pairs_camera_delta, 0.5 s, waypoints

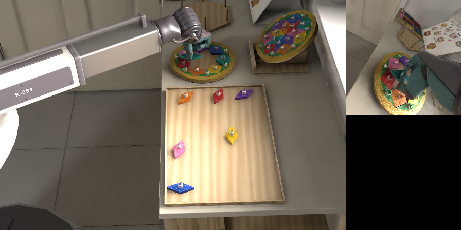R 61 -187 1825, 4 73 68, 27 -66 70, 0, tips 18 35 104, 19 58 104, 7 33 77, -8 29 70, -17 31 62. Camera 1154, -4 -73 -68

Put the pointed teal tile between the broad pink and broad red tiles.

position x=+2 y=-11 z=+17 rotation rx=+0.4 ry=+0.2 rz=-0.1 grip=+1 thumb thumb_x=+0 thumb_y=+2 thumb_z=-2 index index_x=+0 index_y=-4 index_z=-2 middle middle_x=+0 middle_y=+0 middle_z=+0 ring ring_x=+0 ring_y=+0 ring_z=-2 little little_x=+0 little_y=+0 little_z=+1
